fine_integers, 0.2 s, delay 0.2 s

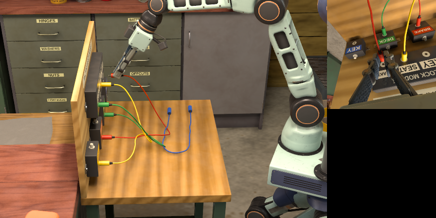R 656 104 232, 47 21 -86, -41 91 0, 13. Base. Camera -93 1516 1043, 33 -79 -52, -92 -38 0
65559,10411,23202,-5488,25496,1487,1330,0,0,0

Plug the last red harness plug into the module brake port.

67119,10598,23037,-5513,25576,1444,0,22,11,0
